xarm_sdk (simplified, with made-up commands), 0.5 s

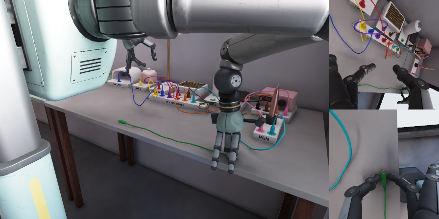R 318 -409 798, -2 -19 -98, -100 1 2, 13, tips 0 -17 144, 23 99 132, 0 14 146, -23 101 131. L 480 33 1023, 45 -33 -83, 30 -82 49, 39, tips 0 30 145, 23 -102 130, 0 -28 147, -23 -103 129. Base. Camera -255 -529 1180, 77 50 -39, 54 -84 -1
right.set_servo_cartesian([318.2, -408.6, 797.9, 178.8, -10.9, -90.1])
right.set_gripper_position(91)
right.move_thumb(0.0, -16.7, 143.8)
right.move_index(23.0, 99.3, 132.1)
right.move_middle(0.0, 14.4, 145.9)
right.move_ring(-23.0, 100.9, 130.7)
left.set_servo_cartesian([480.3, 32.8, 1023.1, 149.6, -15.9, 29.0])
left.set_gripper_position(266)
left.move_thumb(0.0, 29.5, 145.0)
left.move_index(23.0, -102.0, 129.5)
left.move_middle(0.0, -27.6, 146.8)
left.move_ring(-23.0, -102.5, 129.2)
base.move(0.0, 0.0, 0.0)

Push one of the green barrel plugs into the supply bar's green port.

right.set_servo_cartesian([316.9, -408.1, 795.1, 178.4, -10.7, -90.0])
right.set_gripper_position(47)
right.move_thumb(0.0, -12.5, 144.3)
right.move_index(23.0, 103.2, 128.3)
right.move_middle(0.0, 12.2, 146.4)
right.move_ring(-23.0, 103.0, 128.8)
left.set_servo_cartesian([480.8, 32.6, 1022.9, 149.6, -15.9, 29.0])
left.move_thumb(0.0, 29.7, 145.1)
left.move_index(23.0, -101.6, 129.9)
left.move_middle(0.0, -27.6, 146.7)
left.move_ring(-23.0, -102.9, 129.5)
base.move(-0.1, 0.0, 0.0)
